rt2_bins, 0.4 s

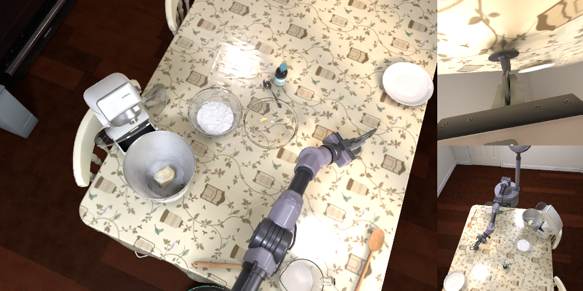R 856 -240 70, 70 -58 -41, 64 77 0, 5. Camera 206 36 1302, 33 14 -93, 39 -92 0

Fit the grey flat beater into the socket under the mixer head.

0 129 128 164 128 128 128 254
